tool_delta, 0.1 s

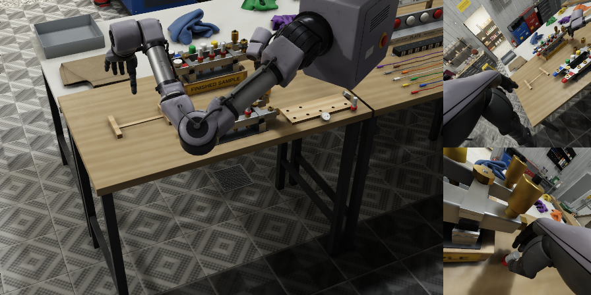R 147 1273 2206, 0 100 -1, 10 1 100, 25, tips 15 29 124, 22 68 125, 5 68 125, -11 40 66, -27 37 59. L -272 877 1454, 0 100 0, 33 0 -94, 96, tips 15 12 123, 26 -105 124, 5 -106 125, -16 -106 122, -40 -102 103. Base. Camera 1335, 0 61 79, 100 1 0

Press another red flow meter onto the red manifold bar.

R499501510500500500493t501507498i500497499m500497499r500500499l500500499 L500500500t500500500 B500500500
